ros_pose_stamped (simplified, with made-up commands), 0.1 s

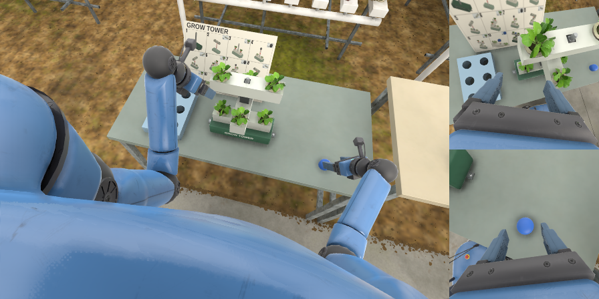R 559 -268 81, 40 30 -87, 60 -80 0, 68. L 531 276 326, 51 -16 -85, -29 -96 1, 86. Base. Camera 88 22 891, 41 16 -90, 36 -93 0
right_pose: {position: {x: 0.5586, y: -0.2679, z: 0.0815}, orientation: {x: -0.917, y: -0.303, z: -0.246, w: 0.082}}
right_gripper: {position: 0.0680}
left_pose: {position: {x: 0.5309, y: 0.2758, z: 0.3263}, orientation: {x: 0.950, y: -0.140, z: 0.274, w: 0.043}}
left_gripper: {position: 0.0856}
base: {forward: 0.0000, left: 0.0000, turn_left: 0.000}

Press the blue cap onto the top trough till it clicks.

right_pose: {position: {x: 0.5586, y: -0.2677, z: 0.0815}, orientation: {x: -0.917, y: -0.303, z: -0.246, w: 0.082}}
left_pose: {position: {x: 0.5290, y: 0.2775, z: 0.3249}, orientation: {x: 0.951, y: -0.138, z: 0.272, w: 0.043}}
base: {forward: 0.0000, left: -0.0001, turn_left: 0.000}
